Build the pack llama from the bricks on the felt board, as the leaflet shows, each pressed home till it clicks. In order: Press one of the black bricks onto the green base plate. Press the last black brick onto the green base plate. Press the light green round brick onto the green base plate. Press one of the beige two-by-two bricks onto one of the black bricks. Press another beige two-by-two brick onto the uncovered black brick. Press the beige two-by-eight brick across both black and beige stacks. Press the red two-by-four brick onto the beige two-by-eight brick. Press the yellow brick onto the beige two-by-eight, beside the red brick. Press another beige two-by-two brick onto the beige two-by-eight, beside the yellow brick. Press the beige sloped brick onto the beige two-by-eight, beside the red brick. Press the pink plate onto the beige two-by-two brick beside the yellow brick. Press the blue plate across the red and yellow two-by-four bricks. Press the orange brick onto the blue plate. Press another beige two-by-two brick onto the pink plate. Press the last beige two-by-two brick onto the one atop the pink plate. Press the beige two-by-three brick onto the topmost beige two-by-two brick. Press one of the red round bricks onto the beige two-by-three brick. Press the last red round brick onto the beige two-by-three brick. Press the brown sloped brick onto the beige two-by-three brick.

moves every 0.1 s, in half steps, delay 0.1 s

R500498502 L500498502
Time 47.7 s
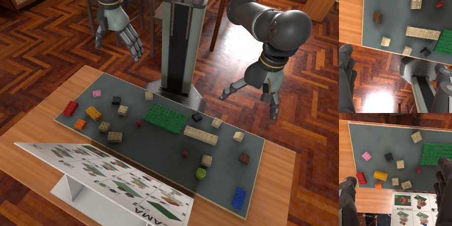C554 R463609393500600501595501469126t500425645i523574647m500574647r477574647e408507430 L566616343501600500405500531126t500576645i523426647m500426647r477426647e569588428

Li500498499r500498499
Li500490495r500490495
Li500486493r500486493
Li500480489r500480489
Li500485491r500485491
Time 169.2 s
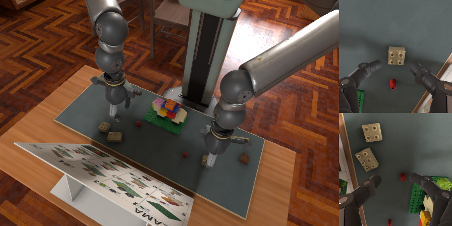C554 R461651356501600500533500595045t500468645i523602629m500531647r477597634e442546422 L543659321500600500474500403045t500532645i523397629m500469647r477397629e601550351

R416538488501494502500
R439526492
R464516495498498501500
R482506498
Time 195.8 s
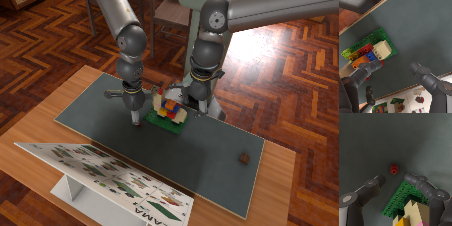C554 R478657358500600500492500600029t500475645i523602629m500522647r477602629e449548416 L530636350497600504560505420045t500532645i523399630m500469647r477398629e601540352

R499500503 L562528467499424498500e558522499
L562526467497424499500
L562526467497426499500
L564528466499426498500
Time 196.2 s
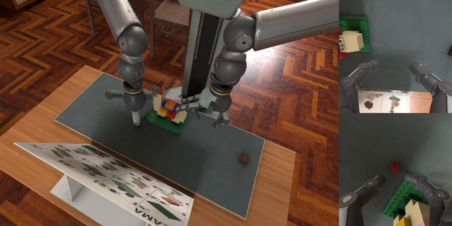C554 R478657358500600500492500600029t500475645i523602629m500522647r477602629e449548416 L544642343497600501594503466046t500532645i523399630m500469647r477398629e614545353

L562528467499426498500
L562528467499424498500
L561526465500426500500e538522509
L561526465502424499500e536518509
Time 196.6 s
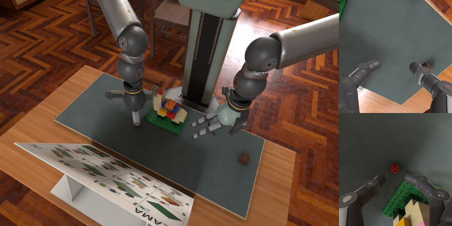C554 R478657358500600500492500600029t500475645i523602629m500522647r477602629e449548416 L556648336498600500599502514046t500532645i523399630m500469647r477398629e622550354

L562526467501426497500e532518509
L562528467501426497500e532522509
L558526468500430500500e525518509
L553522471500436500500e523516508
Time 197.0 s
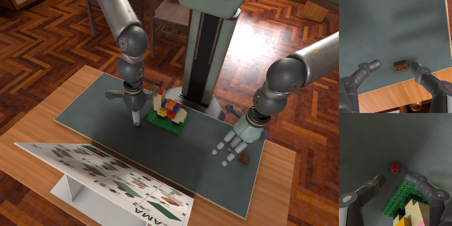C554 R478657357500600500492500600029t500475645i523602629m500522647r477602629e449548416 L571655327499600500572501569046t500532645i523399630m500469647r477398629e632555357

L541518479499450498500
L529512486499468498500
L515504494500486500500
L504498499
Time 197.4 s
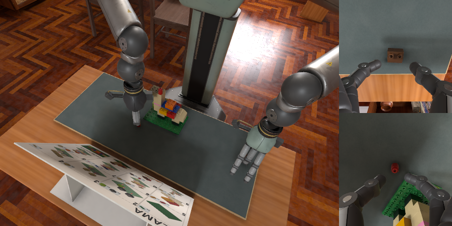C554 R478657358500600500492500600029t500475645i523602629m500522647r477602629e449548416 L578658323500600500552500586046t500532645i523399630m500469647r477398629e635557358

hold
hold
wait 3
L497498503
R497498503
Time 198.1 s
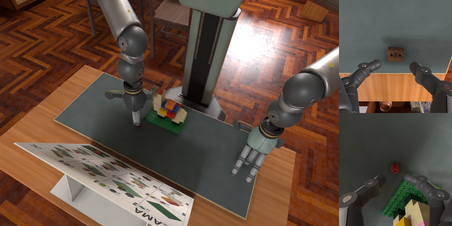C554 R478657358500600500492500600029t500475645i523602629m500522647r477602629e449548416 L578658323500600500552500586046t500532645i523399630m500469647r477398629e635557358

hold
hold
hold
R499510503
R499520503t500502500m500498500
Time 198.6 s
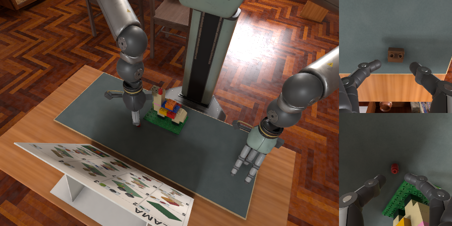C554 R478657358500600500492500600029t500475645i523602629m500522647r477602629e449548416 L578658323500600500552500586046t500532645i523399630m500469647r477398629e635557358

R499528503m500496499
R499528503t500508498i500497503m500488497r500496503
R500524504t500502500i500500499m500498500r500501500
R499516503t500504500i500501499m500498501
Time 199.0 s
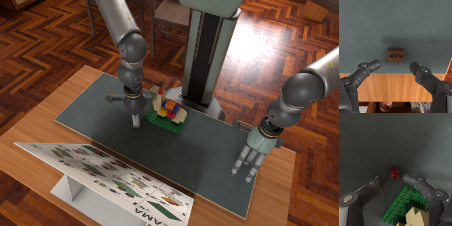C554 R478664358500600500492500600019t500479644i523601630m500516645r477601631e450552415 L578658323500600500552500586046t500532645i523399630m500469647r477398629e635557358

Rt500503501m500499502
Rm500497501
Rt500504500m500495500
R499496503t500505500m500494500
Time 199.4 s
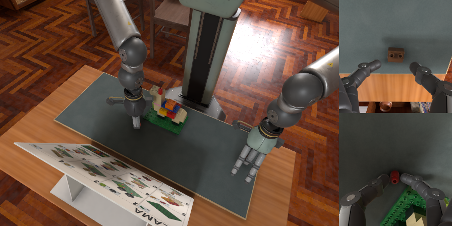C554 R478665358500600500492500600015t500482645i523603629m500515647r477603629e450553415 L578658323500600500552500586046t500532645i523399630m500469647r477398629e635557358

R499486503t500503500m500497500
R501472504500498500500t500508497i500497503m500486494r500497503
R505448507500490500500t500516493i500494505m500474486r500494505
R511428511500478500500t500522488i500494505m500466479r500494505
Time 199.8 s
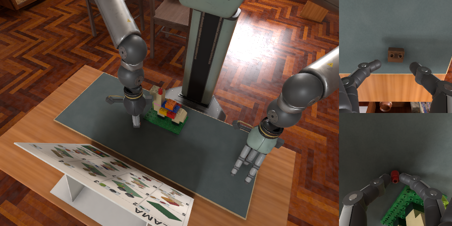C554 R478661358500600500491500600010t500484645i523602630m500512647r477602630e449549416 L578658323500600500552500586046t500532645i523399630m500469647r477398629e635557358

R519418514500466500500i500494505m500468481r500494505
R522418517500456500500t500522489i500494505m500467480r500494505
R525418520500452500500i500494505r500494505
R528418521500452500500i500493505r500493505
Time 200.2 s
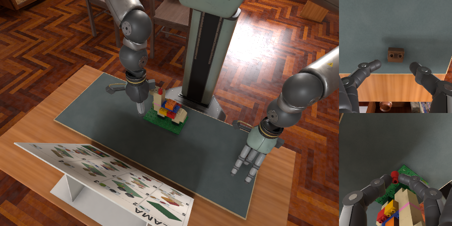C554 R482644360500600499464500593008t500486644i523595636m500512646r477595636e449536419 L578658323500600500552500586046t500532645i523399630m500469647r477398629e635557358

R530422521500452500500
R530424522500452500500e522440517
R536426525502452499500i500498501r500498501
R541432529502452499500
